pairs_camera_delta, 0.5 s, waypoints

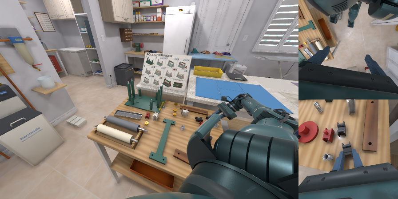R 432 130 681, -64 61 46, 4 -57 82, 25. L -241 66 63, 0 82 57, -78 35 -51, 110. Base. Head -39 34. Camera 508, 0 -82 -57

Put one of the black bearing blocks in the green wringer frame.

R: position x=-8 y=-32 z=-17 rotation rx=+0.0 ry=+0.1 rz=-0.1 grip=-9 | L: position x=+0 y=+0 z=+0 | base forward=+0 left=+0 turn_left=+0.0
